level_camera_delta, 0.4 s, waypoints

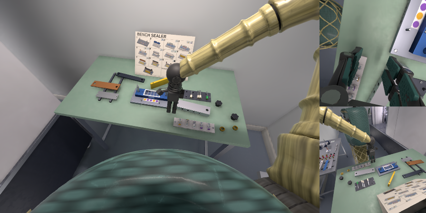R 70 589 432, 0 100 0, 19 0 98, 52. Base. Head -3 54. Camera 694, 0 81 59, 100 0 0

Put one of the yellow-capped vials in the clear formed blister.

R535532454500501500500
